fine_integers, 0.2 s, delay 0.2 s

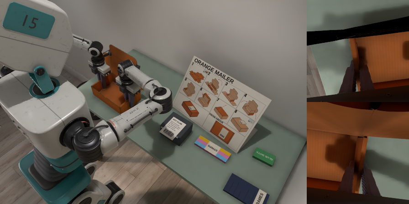R 441 8 34, 0 2 -100, 1 -100 -2, 18. L 441 229 22, -2 0 -100, 1 -100 0, 9. Base. Camera -126 -687 1062, 48 44 -76, 67 -74 -1
44129,763,3380,-31171,-148,-38,1765,44093,22890,2166,-31393,-211,316,886,0,0,0

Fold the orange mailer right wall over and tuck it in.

44197,712,3480,-31368,-53,-14,0,44088,23039,2066,-31326,-219,380,0,4,16,7
